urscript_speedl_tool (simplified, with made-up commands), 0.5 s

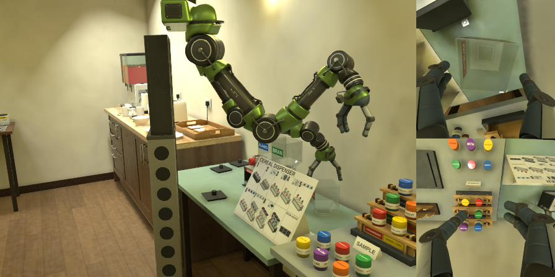R 488 274 1272, 0 100 1, -51 -1 86, 65, tips 0 -41 145, 12 40 146, -12 40 146. L 514 581 1674, 1 100 0, 100 -1 -3, 124, tips 0 71 145, 12 -70 147, -12 -70 146. Base. Camera 1494, -1 22 98, 100 4 0

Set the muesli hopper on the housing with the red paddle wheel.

right: speedl(in_tool([0.000, 0.000, 0.000, 0.00, 0.00, 0.00]), a=5)
right: rq_move(124)
right: set_thumb([0.000, 0.000, 0.000])
right: set_index([0.000, 0.000, 0.000])
right: set_middle([0.000, 0.000, 0.000])
left: speedl(in_tool([0.000, -0.001, 0.049, 0.00, 0.00, 0.00]), a=5)
left: rq_move(31)
left: set_thumb([0.000, -0.013, 0.000])
left: set_index([0.000, 0.014, 0.000])
left: set_middle([0.000, 0.017, 0.000])
set_base([0.000, 0.000, 0.000])
